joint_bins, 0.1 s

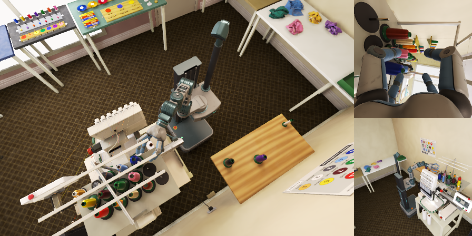R joints 92 -38 -10 77 7 38 40, 313 -582 461, 49 -83 -27, -49 -51 70, 82, tips 0 -51 157, 50 0 158, 0 50 157, -51 0 158. Torso joints 592. Base. Camera 525 -544 1338, -31 21 -93, 54 84 1

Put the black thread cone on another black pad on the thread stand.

133 120 124 138 112 123 133 130 128 128 128 128 128 128 128 128 128 128 128 128 128 128 128 128
